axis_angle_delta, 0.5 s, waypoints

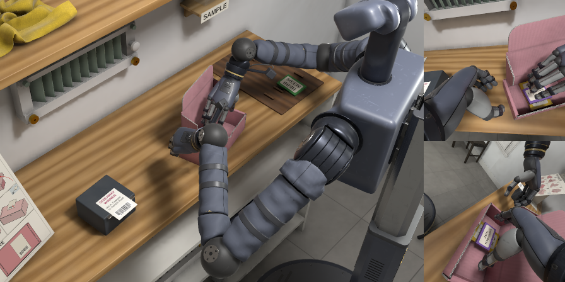R 457 -45 959, 9 2 -100, -7 100 1, 96, tips 15 -14 123, 21 103 125, 4 107 124, -13 108 121, -28 104 102. L 469 112 976, 2 -47 -88, -99 -12 4, 47, tips 15 -16 124, 21 -78 125, 4 -78 125, -13 -78 122, -27 -80 109. Base. Camera -165 1223 2268, 33 -63 -70, -87 -50 5

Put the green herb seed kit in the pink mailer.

right position: -6.6 -18.2 1.2; rotation: -0.12 -0.02 -0.99 18.1; thumb: 0.0 0.0 0.0; index: 0.0 0.3 -0.1; middle: 0.0 0.0 0.0; ring: 0.0 -0.1 0.0; little: 0.0 0.1 0.0
left position: 0.0 0.0 0.0; rotation: 0.94 -0.20 0.26 0.1; gripper: 4.7; index: 0.0 0.0 0.0; middle: 0.0 0.1 0.0; ring: 0.0 0.0 0.0; little: 0.0 0.0 0.0
base: 0.0 0.0 0.0
